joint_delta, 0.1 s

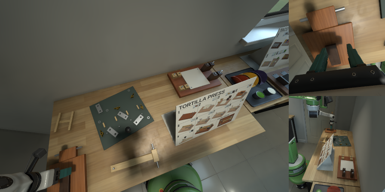R joints -106 77 104 58 -86 -72 -132, 503 556 92, 0 -1 -100, -4 -100 1, 52. Torso joints 578. Base. Head -17 63. Camera 503 177 618, 43 -13 -89, -29 -96 0

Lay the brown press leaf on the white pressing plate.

R518492494428488509529500 B500500500 E501500
